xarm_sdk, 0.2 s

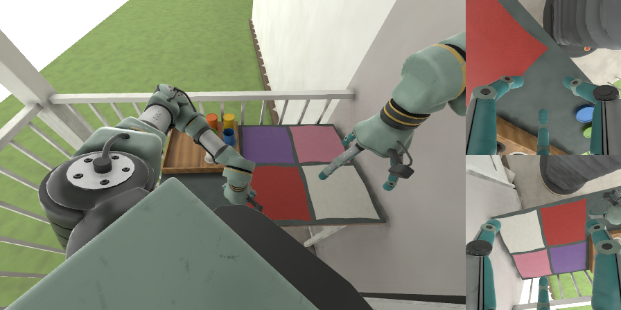R 452 -13 341, 0 0 -100, 0 100 0, 142, tips 0 -82 147, 71 41 147, -71 41 147. L 285 210 56, 0 0 -100, -90 -44 0, 74, tips 0 45 146, 39 -23 147, -39 -23 146. Base. Head 41 53. Camera 79 50 703, 45 40 -80, 66 -75 0
right.set_servo_cartesian([452.4, -12.8, 341.2, 180.0, -0.2, 179.8])
right.set_gripper_position(850)
right.move_thumb(0.0, -81.8, 146.7)
right.move_index(70.7, 40.8, 146.7)
right.move_middle(-70.7, 40.8, 146.7)
left.set_servo_cartesian([285.4, 210.3, 55.7, 179.9, 0.3, -64.0])
left.set_gripper_position(440)
left.move_thumb(0.0, 44.8, 146.1)
left.move_index(38.8, -22.6, 146.5)
left.move_middle(-38.6, -22.7, 146.3)
base.move(0.0, 0.0, 0.0)
head.move(41.2, 52.8)

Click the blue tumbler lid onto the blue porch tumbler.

right.set_servo_cartesian([452.5, -12.9, 341.2, 180.0, -0.1, 179.8])
left.set_servo_cartesian([285.6, 210.3, 55.9, 179.9, 0.2, -64.0])
left.set_gripper_position(444)
left.move_thumb(0.0, 45.1, 146.1)
left.move_index(39.0, -22.8, 146.5)
left.move_middle(-38.4, -22.6, 146.3)
base.move(0.2, -0.1, 0.4)
head.move(41.1, 52.7)
